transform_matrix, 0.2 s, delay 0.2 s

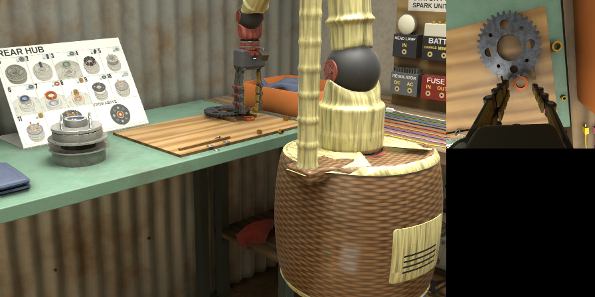R 563 -100 897, 0 2 -100, -5 -100 -2, 55. Base. Camera -975 1071 1306, 79 -55 -27, -57 -82 -1
matrix: 0.999 -0.049 -0.002 0.563 -0.049 -0.999 0.019 -0.100 -0.003 -0.019 -1.000 0.897; gripper: 0.055
base: 0.000 0.000 0.000

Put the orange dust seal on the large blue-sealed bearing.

matrix: 1.000 0.021 -0.009 0.562 0.021 -1.000 0.000 -0.101 -0.009 -0.001 -1.000 0.890
